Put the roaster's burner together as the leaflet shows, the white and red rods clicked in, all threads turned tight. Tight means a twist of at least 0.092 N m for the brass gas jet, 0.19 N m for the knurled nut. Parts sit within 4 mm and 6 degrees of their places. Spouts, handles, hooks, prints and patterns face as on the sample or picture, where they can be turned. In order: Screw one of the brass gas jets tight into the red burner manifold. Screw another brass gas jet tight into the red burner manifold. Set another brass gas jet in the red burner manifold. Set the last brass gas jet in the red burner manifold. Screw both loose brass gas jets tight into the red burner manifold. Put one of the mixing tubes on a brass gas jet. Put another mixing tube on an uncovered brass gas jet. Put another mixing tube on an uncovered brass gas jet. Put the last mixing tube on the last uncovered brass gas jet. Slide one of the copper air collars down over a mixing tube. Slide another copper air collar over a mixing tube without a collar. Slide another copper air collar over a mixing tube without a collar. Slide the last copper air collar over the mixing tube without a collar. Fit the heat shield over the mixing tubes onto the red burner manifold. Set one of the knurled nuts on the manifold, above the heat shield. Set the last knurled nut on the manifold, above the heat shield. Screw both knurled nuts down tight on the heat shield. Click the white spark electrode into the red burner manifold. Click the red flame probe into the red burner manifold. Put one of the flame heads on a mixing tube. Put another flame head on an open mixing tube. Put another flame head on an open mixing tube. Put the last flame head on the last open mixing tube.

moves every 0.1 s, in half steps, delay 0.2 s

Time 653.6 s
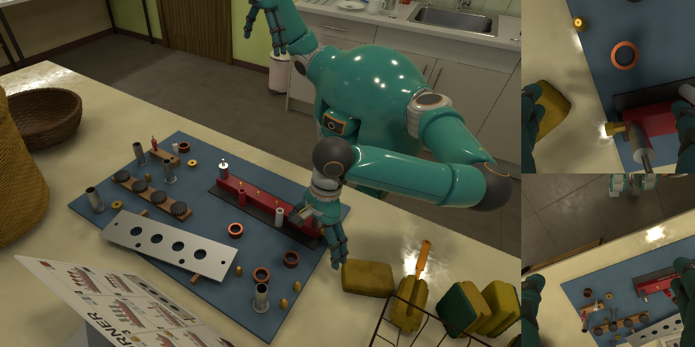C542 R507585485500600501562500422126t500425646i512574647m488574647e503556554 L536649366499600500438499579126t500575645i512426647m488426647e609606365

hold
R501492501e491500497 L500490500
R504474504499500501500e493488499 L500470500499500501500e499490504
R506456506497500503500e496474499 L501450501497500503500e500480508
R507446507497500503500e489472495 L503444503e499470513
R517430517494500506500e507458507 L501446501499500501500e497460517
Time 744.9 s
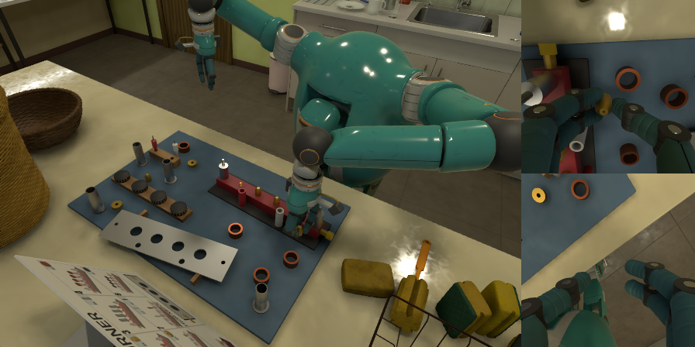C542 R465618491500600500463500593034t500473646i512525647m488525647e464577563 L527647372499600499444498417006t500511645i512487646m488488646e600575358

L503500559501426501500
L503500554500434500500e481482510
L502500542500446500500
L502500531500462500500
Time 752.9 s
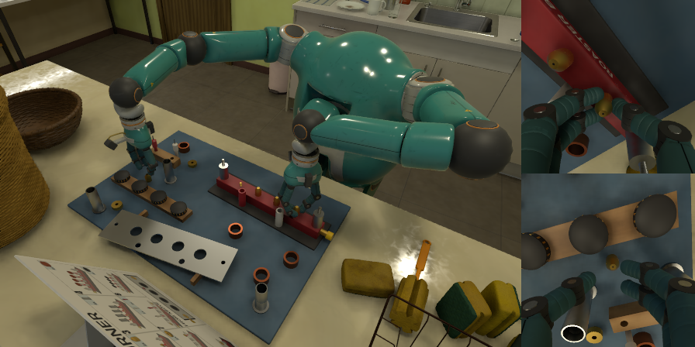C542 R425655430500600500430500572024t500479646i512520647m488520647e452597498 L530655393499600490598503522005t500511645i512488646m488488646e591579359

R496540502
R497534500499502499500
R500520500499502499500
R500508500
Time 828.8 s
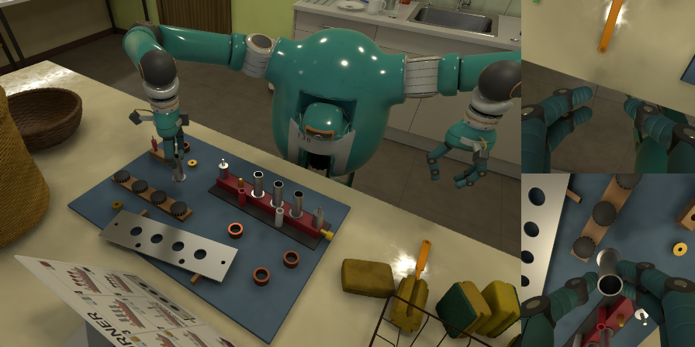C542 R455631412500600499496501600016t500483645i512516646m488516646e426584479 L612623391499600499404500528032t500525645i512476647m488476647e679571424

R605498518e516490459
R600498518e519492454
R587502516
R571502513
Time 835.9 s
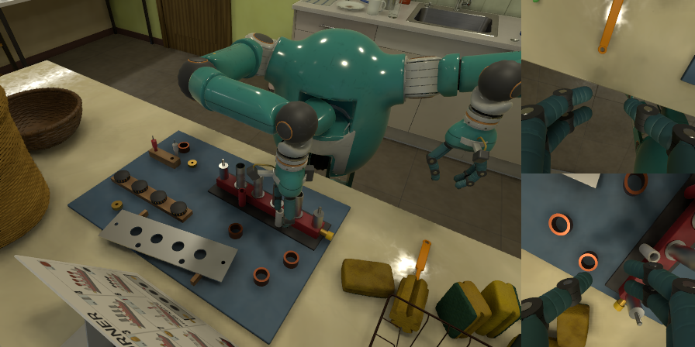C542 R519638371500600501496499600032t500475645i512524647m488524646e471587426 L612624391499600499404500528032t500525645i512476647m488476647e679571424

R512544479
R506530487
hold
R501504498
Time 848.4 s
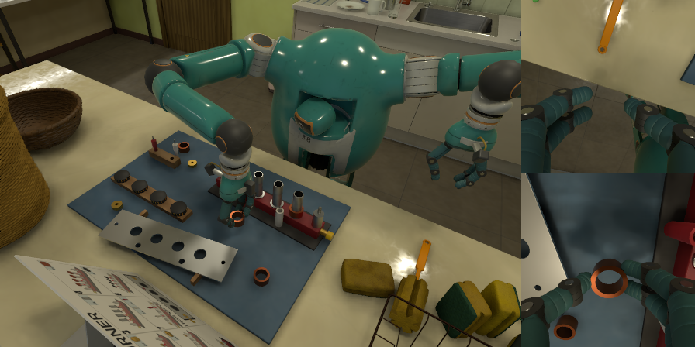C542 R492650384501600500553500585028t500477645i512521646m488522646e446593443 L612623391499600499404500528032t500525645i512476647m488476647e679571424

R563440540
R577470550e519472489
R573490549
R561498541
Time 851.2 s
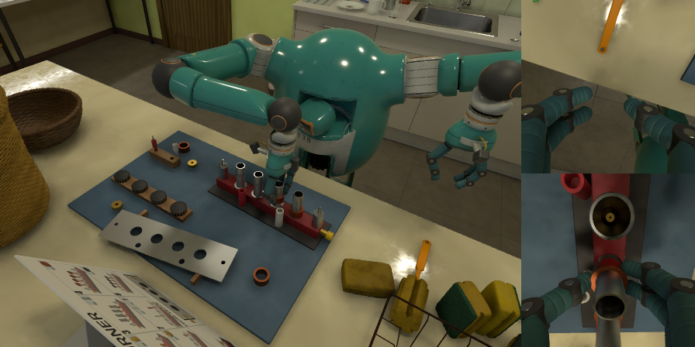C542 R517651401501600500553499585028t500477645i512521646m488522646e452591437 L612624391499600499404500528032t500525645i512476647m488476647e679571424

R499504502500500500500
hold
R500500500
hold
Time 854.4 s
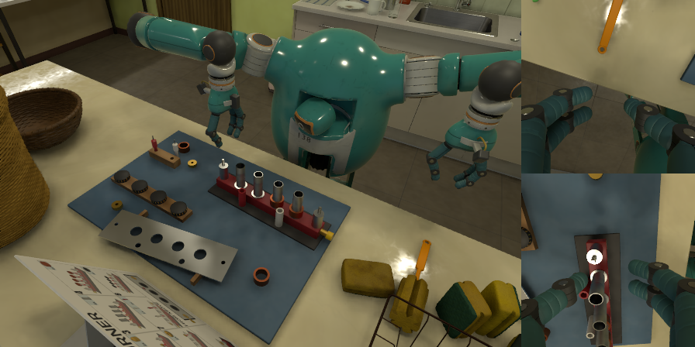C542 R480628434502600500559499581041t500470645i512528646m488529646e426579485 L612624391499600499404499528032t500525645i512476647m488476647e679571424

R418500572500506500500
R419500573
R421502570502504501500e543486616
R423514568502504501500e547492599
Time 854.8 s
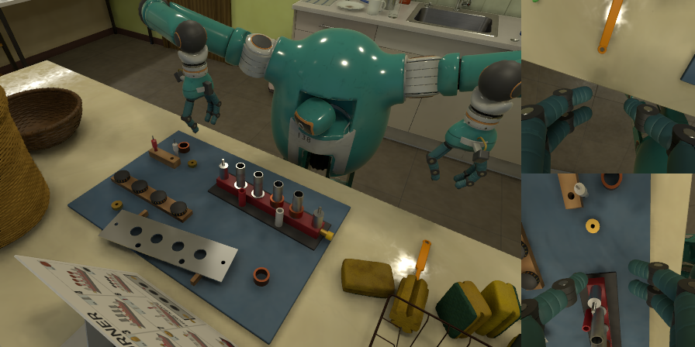C542 R463628450502600499561499579041t500470645i512528646m488529646e428575516 L612624391499600499404499528032t500525645i512476647m488476647e679571424

R429532563500504500500e547492585
R450562546500504500500e533492551
R474586524502504501500e512494515
R490586508502504501500e499498494
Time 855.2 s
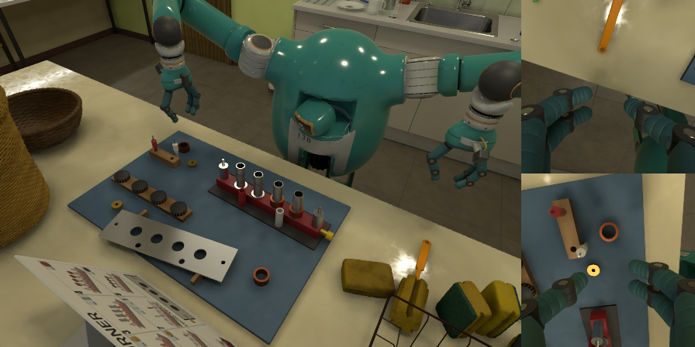C542 R446631464502600500564499577041t500470645i512528646m488529646e438572539 L612623391499600499404499528032t500525645i512476647m488476647e679571424

R497572501e493500488
R502552501500502500500e492500487
R502534501e492500490
R500516500
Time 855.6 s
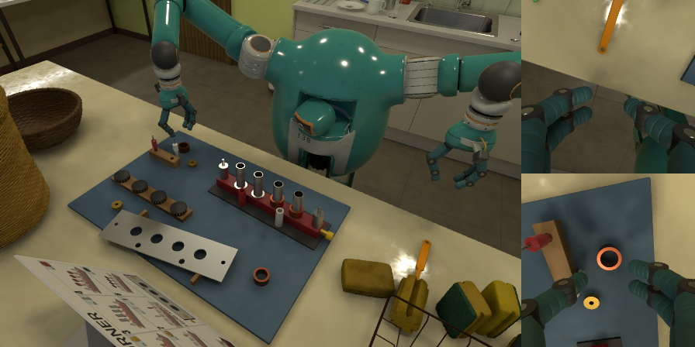C542 R443649468502600500566498575041t500470645i512528646m488529646e439572539 L612624391499600499404500528032t500525645i512476647m488476647e679571424

hold
hold
R500500500
R500502500t500498500i500502500m500502500
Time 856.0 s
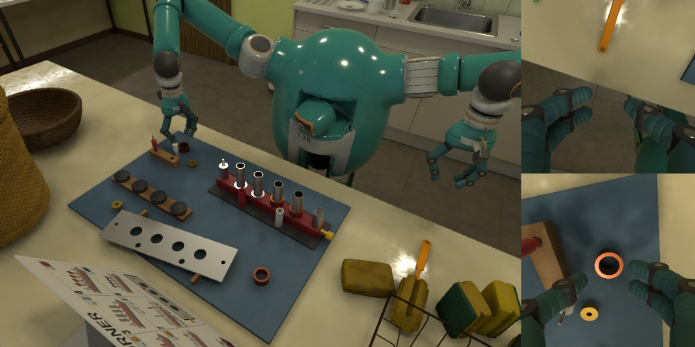C542 R443653468502600500566498575041t500470645i512528646m488529646e438572538 L612624391499600499404500528032t500525645i512476647m488476647e679571424

R500510500499502502500
R502520501i500502500
R502534501501502503500
R502542501
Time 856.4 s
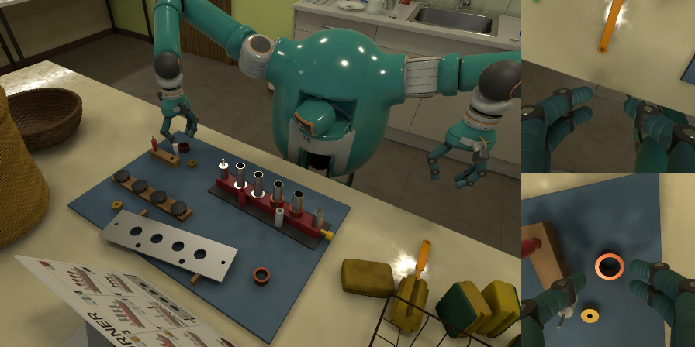C542 R443655468501600500567499574044t500469645i512530646m488530646e438572538 L612624391499600499404500528032t500525645i512476647m488476647e679571424

R503534499499500502500
R500522500
R500510500499502502500
hold
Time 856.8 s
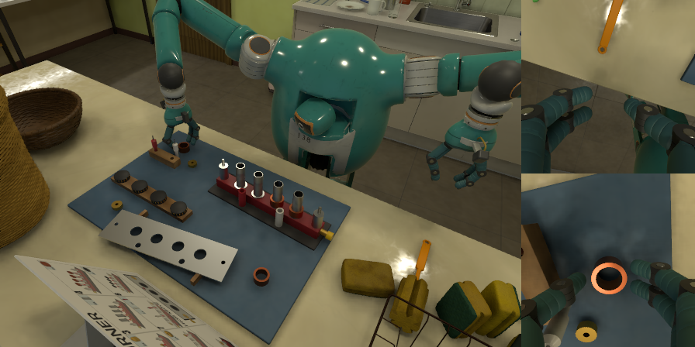C542 R443662468500600500567500574045t500469645i512530646m488530646e436572535 L612624391499600499404500528032t500525645i512476647m488476647e679571424

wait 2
Rt500507500i500492500m500492500
Rt500511500i500488500m500489500
Rt500511500i500488500m500489500
Rt500500501i500499500m500499500
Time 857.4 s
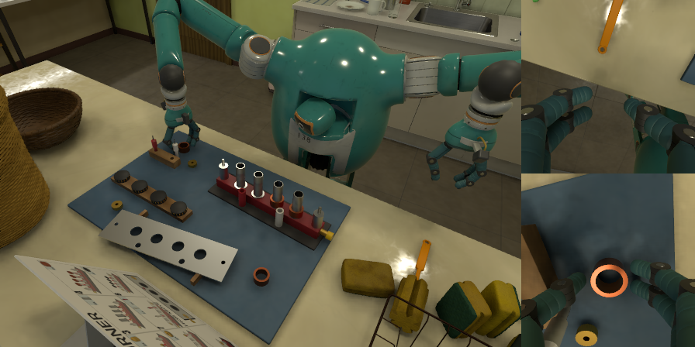C542 R443663468499600499568501573044t500469645i512530646m488530646e436572534 L612624391499600499404500528032t500525645i512476647m488476647e679571424

Rt500504499i500498499m500498499
Rt500509496i500494497m500494497
Rt500512495i500491497m500492497
Rt500511496
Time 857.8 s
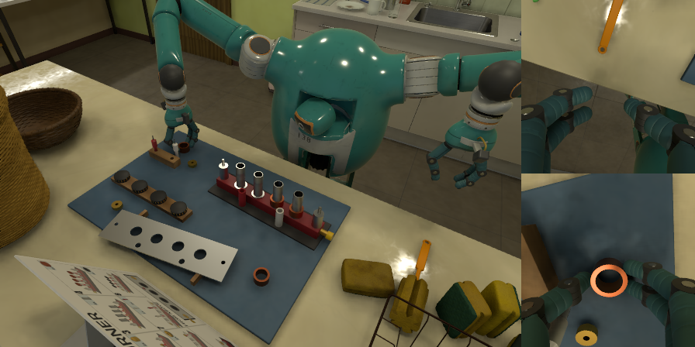C542 R443663468499600499568501573031t500475646i512523647m488523646e436572534 L612624391499600499404500528032t500525645i512476647m488476647e679571424

R500494500t500512497i500490498m500490498
R500484500
R500468500
R500450500
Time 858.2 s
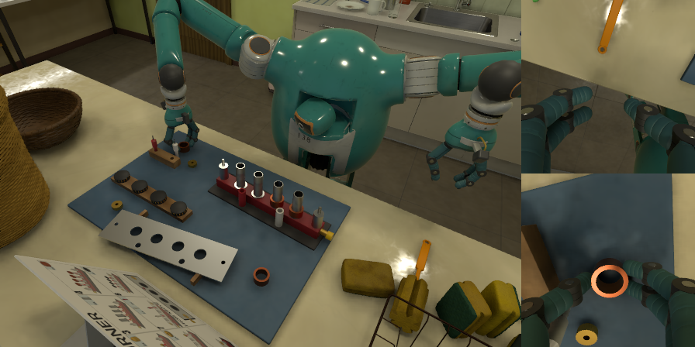C542 R443662468499600500568501573029t500477645i512522646m488523646e436572534 L612624391499600499404500528032t500525645i512476647m488476647e679571424

R500430500
R498410499e515502527
R506400492e506508516
R518402481
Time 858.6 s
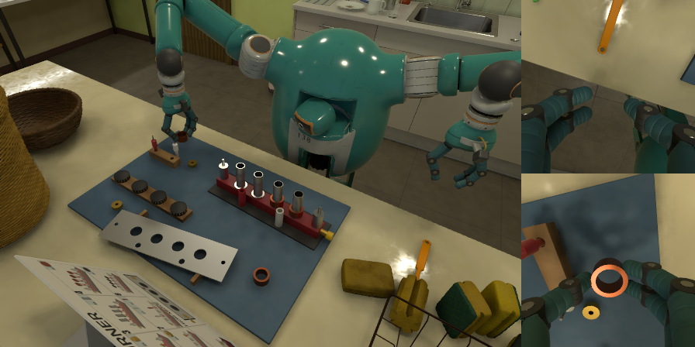C542 R443650468499600499568501573029t500477645i512522647m488522646e439571539 L612623391499600499404500528032t500525645i512476647m488476647e679571424

R537424462
R561454442
R571480430
R576494426
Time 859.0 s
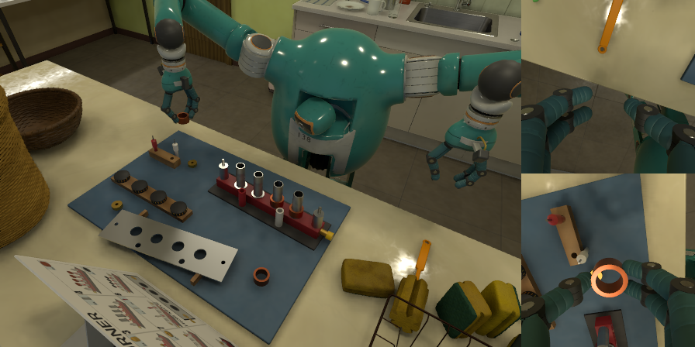C542 R447632464499600499568501573028t500477645i512522647m488522646e437572538 L612623391499600499404500528032t500525645i512476647m488476647e679571424

R578500427500500500500
R578500427
R579500425500500500500e485520357
R579500425e503514360
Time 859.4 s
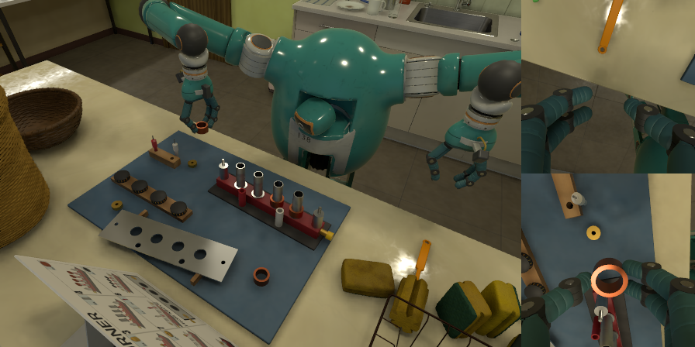C542 R464630448499600500568501574028t500477645i512522647m488522646e427576512 L612624391499600499404500528032t500525645i512476647m488476647e679571424

R578500427e517510367
R578500427
R575502428499500502500
R575500428
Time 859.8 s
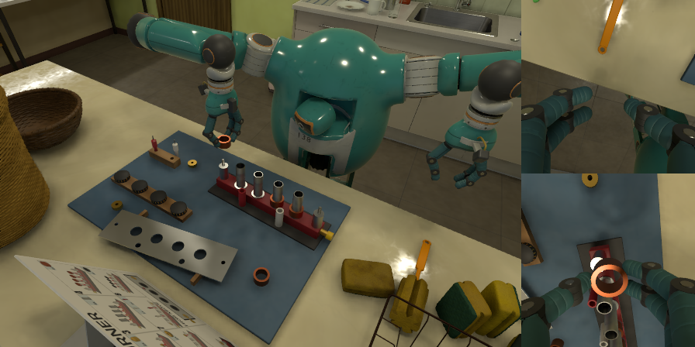C542 R483630430499600500568500573028t500477645i512522647m488522646e427579482 L612624391499600499404500528032t500525645i512476647m488476647e679570424

R570500436
R558500445
R545500458
R531500472
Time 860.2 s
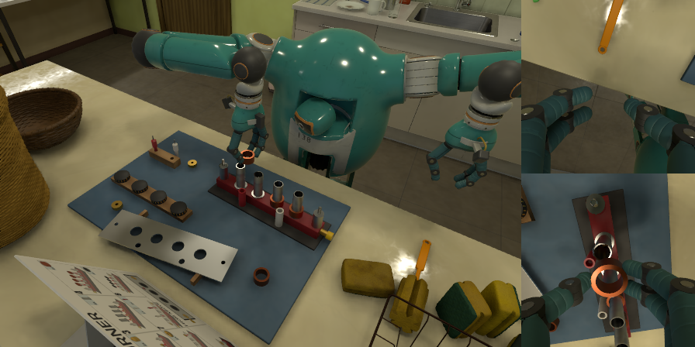C542 R498630415499600500568501573028t500477645i512522647m488522646e437581457 L612624391499600499404500528032t500525645i512476647m488476647e679571424

R516500484
hold
hold
hold
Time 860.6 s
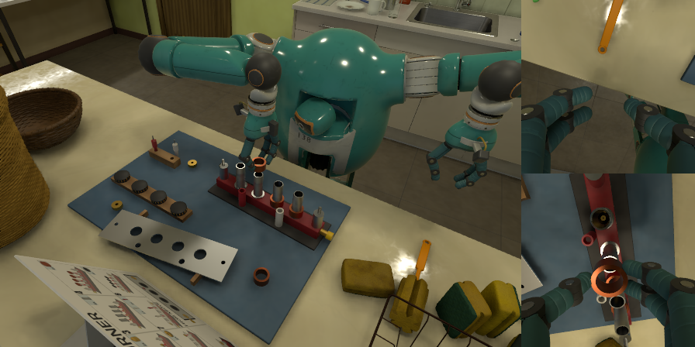C542 R504630409499600500568501573028t500477645i512522647m488522646e443582449 L612624391499600499404500528032t500525645i512476647m488476647e679571424

R502510501
R501518503
R501520503499500497500
R499518502
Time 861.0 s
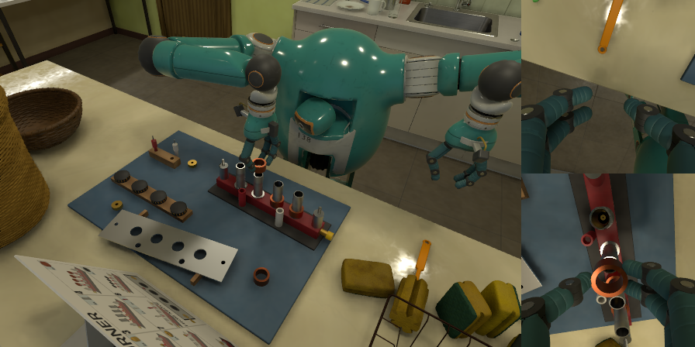C542 R504632410499600500568501573028t500477645i512522647m488522646e443582448 L612624391499600499404500528032t500525645i512476647m488476647e679571424

R499514502
R500510500
R500510500
R500512500
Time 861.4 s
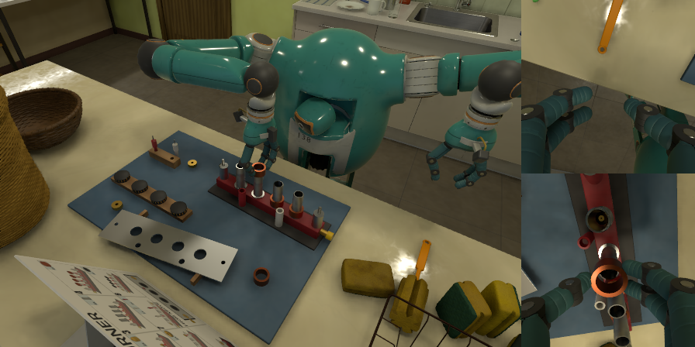C542 R504635410500600499568500573028t500477645i512522647m488522646e442584449 L612624391499600499404500528032t500525645i512476647m488476647e679571424

R500514500
R500518500
R500524500
R500530500
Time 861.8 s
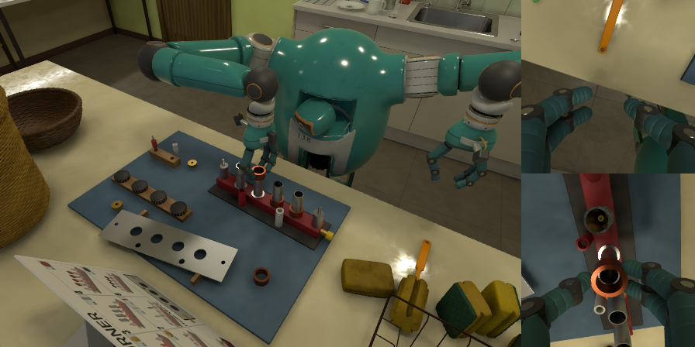C542 R504638410500600499568500573028t500477645i512522647m488522646e441586449 L612624391499600499404500528032t500525645i512476647m488476647e679571424

R500536500e498512499
R502542501
R500546500
R500544500
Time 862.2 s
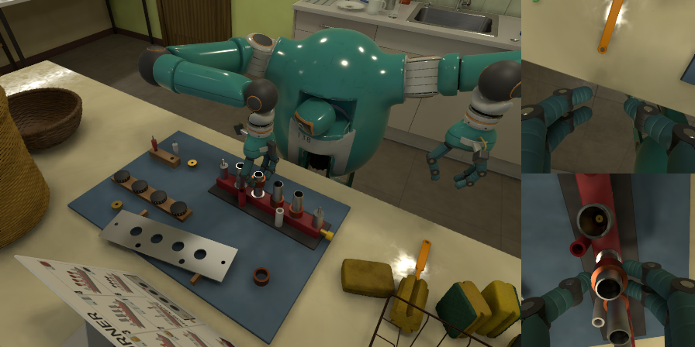C542 R504645410500600500568500573028t500477645i512522647m488522646e441589449 L612624391499600499404500528032t500525645i512476647m488476647e679571424

R499528502
R500512500
R500504500
hold
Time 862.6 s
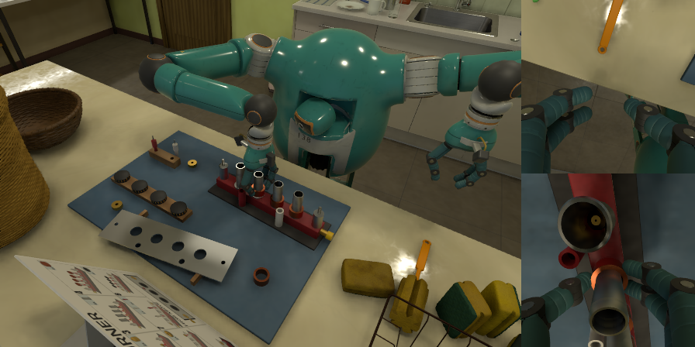C542 R504653410500600500568500573028t500477645i512522647m488522646e441593448 L612624391499600499404500528032t500525645i512476647m488476647e679571424

hold
Rt500509497i500493498m500493498
R500500500t500503499i500497499m500498499
Rt500499500i500501500m500501500
Rt500498500i500502500m500502500
Rt500497500i500503500m500503500
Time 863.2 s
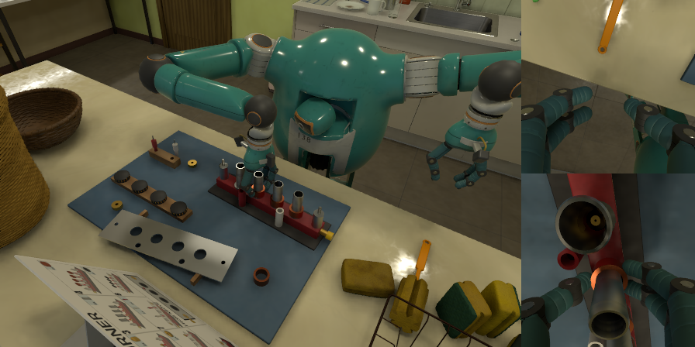C542 R504653410500600500568500573029t500476645i512522647m488523646e441593448 L612624391499600499404500528032t500525645i512476647m488476647e679571424

Rt500496500i500504500m500504500
Rt500496500i500505500m500504500
hold
Rt500499500
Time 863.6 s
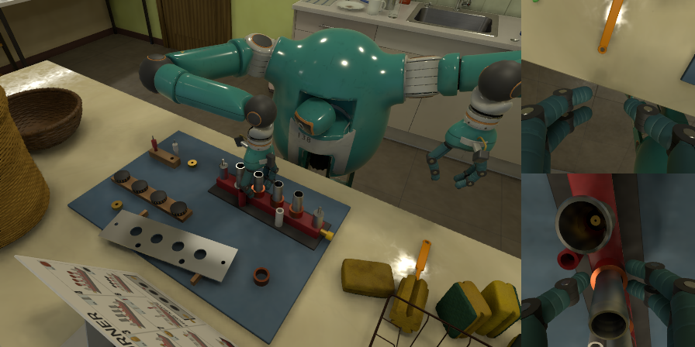C542 R504653410500600500568500573037t500472645i512526647m488526646e441593448 L612624391499600499404500528032t500525645i512476647m488476647e679571424

Rm500501500
R500498500
R500490500
R500482500
R500468500
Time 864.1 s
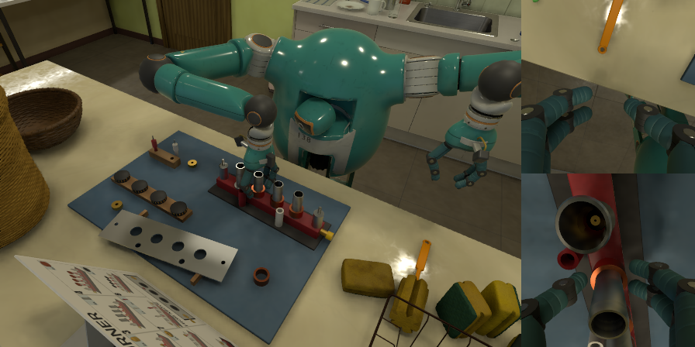C542 R504653410500600500568500573042t500470645i512529647m488529647e441593448 L612624391499600499404500528032t500525645i512476647m488476647e679571424

R500456500
R500446500
R499436497
R500424486
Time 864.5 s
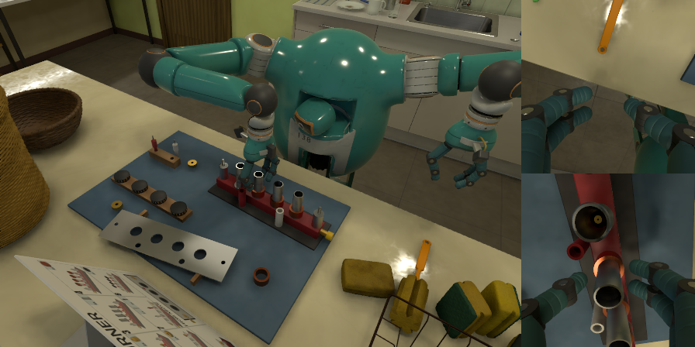C542 R504645410500600499568500573042t500470645i512529647m488529647e441590448 L612624391499600499404500528032t500525645i512476647m488476647e679571424

R501420469
R502444439
R504474408
R504494394
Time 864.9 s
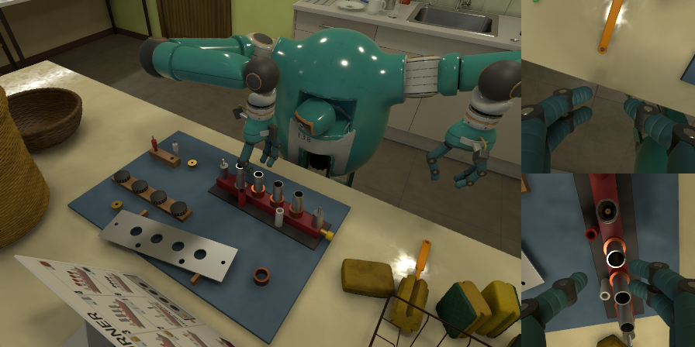C542 R504629405501600499568500573042t500470645i512529647m488529647e443583448 L612623391499600499404500528032t500525645i512476647m488476647e679571424

R505498392
R504502394
R504508394
R504528401
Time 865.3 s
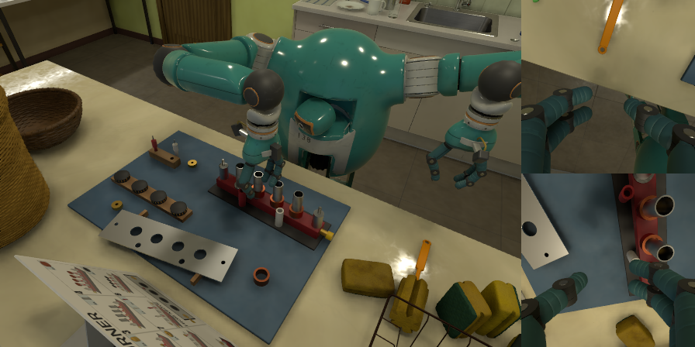C542 R505627382501600501568499573042t500470645i512529647m488529647e454583437 L612624391499600499404500528032t500525645i512476647m488476647e679571424

R503550410496498502500
R501570426
R502582443
R500578457
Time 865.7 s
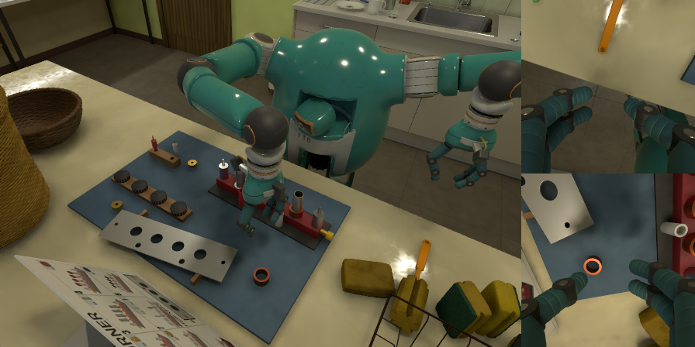C542 R506635362501600500567499574042t500470645i512529647m488529647e469586427 L612624391499600499404500528032t500525645i512476647m488476647e679571424

R501566467
R501546477
R500530486
R500514493
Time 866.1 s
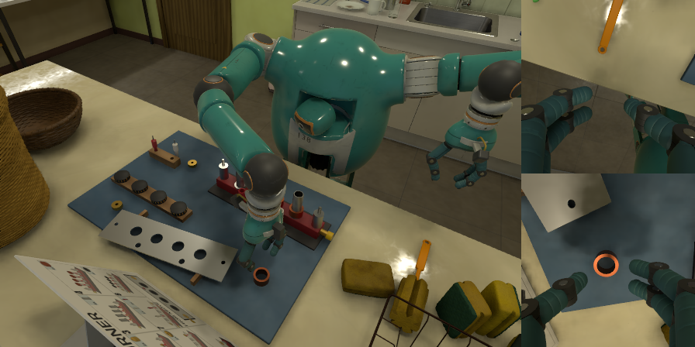C542 R506651353501600500567499574042t500470645i512529647m488529647e478594423 L612623391499600499404500528032t500525645i512476647m488476647e679571424

hold
hold
hold
R500510500t500498500i500502500m500502500
R501524498
